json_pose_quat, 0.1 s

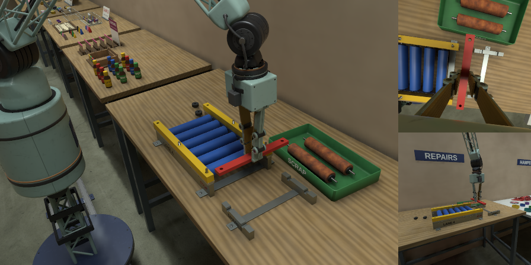R 551 -662 135, 1 -2 -100, 0 -100 2, 25. Base. Camera 71 -1301 715, 37 76 -54, 86 -49 -10
{"arm": {"position": [0.551, -0.662, 0.135], "rotation": [0.010, 1.000, -0.001, 0.006], "gripper": 0.025}, "base": [0.000, 0.000, 0.000]}

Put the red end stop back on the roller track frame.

{"arm": {"position": [0.537, -0.626, 0.136], "rotation": [-0.001, 1.000, -0.001, -0.001], "gripper": 0.000}}
